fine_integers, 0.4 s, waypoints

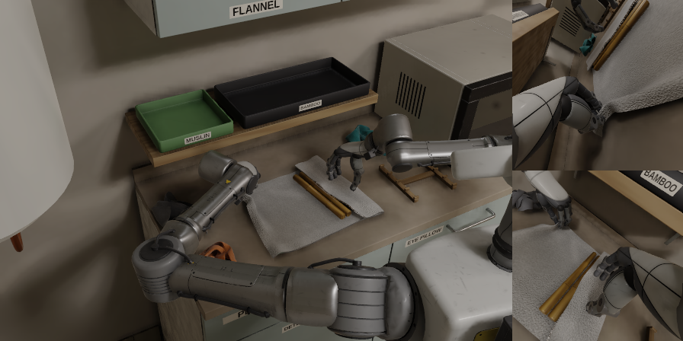R 664 23 70, -5 12 -99, 87 49 1, 54, tips 13 16 134, 25 86 136, 7 87 135, -12 87 131. L 724 304 29, 35 10 -93, -48 88 -8, 0, tips 18 -45 133, 25 -62 136, 7 -62 137, -11 -53 131. Base. Camera -419 521 996, 78 -18 -61, -23 -97 -1
66425,2268,6951,-15258,-26223,-1161,5417,1287,1598,13431,2496,8610,13551,660,8659,13538,-1150,8651,13136,72362,30377,2930,-7015,26766,118,44,1776,-4545,13344,2499,-6183,13596,679,-6236,13694,-1144,-5347,13097,0,0,0

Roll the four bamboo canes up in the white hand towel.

69536,-2294,7048,-17355,-24797,-1453,6073,1228,1285,13424,2498,8897,13550,661,8894,13537,-1151,8899,13135,72372,30393,2938,-7013,26766,117,0,1887,-6088,12700,2291,-4901,13092,616,-5302,13256,-1145,-5385,13095,0,-1,0
